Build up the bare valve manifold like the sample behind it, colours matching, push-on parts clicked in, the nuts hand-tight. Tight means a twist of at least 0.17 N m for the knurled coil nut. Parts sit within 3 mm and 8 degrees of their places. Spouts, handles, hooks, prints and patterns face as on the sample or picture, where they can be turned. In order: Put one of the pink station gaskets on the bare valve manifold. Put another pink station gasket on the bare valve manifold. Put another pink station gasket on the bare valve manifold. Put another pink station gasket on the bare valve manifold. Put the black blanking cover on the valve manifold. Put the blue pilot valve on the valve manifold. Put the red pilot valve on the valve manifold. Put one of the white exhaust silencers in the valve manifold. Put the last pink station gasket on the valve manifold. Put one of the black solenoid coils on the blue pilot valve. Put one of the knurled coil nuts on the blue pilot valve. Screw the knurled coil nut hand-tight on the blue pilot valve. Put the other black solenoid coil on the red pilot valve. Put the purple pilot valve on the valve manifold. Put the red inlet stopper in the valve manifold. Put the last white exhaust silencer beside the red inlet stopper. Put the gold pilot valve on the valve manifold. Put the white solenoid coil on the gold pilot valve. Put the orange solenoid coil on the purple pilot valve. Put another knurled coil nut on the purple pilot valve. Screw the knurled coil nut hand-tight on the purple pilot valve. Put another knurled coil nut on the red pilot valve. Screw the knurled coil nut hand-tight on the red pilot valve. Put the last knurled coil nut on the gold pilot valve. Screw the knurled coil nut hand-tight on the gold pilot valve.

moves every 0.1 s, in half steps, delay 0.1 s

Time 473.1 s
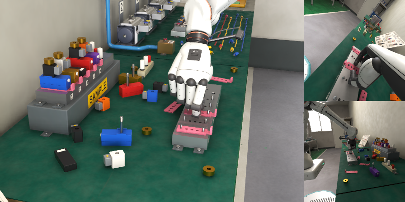C524 R533619495501600496476497403012t525543655i525587657m509564589r486561579l469559572e618498515

Rt500498500i500503500
R501500502t500497500i499504500
Rt500494500i499507500m500499502r500499502l500499502
Ri499507500m500499508
Rt499495500i499506500m500499508r500497508l501497507
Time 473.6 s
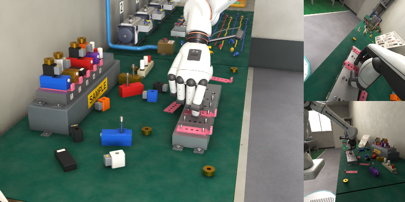C524 R533619495501600496476497403016t525540654i525591656m509564589r486561580l469559572e618498515

Rt499497501m500500509r500498505l501498504
R503496501t499496501i499504500m500499508r500496506l501498508
R503484501m500499507r500497505
R501470506t500499500i500501500l501499505
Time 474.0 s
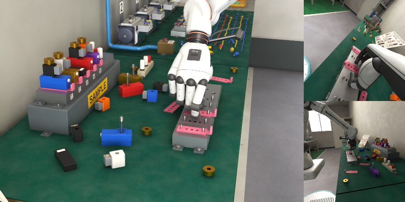C524 R533619495501600496476497403023t524535655i524597656m509563601r486558587l469556579e618498515

R498458527500504500500t500503500i500498500m500500502r500500503
R497454552500508500500r500501502l501500502
R495468576500514500500t500503500i500498500r500501502
R492486592502518499500
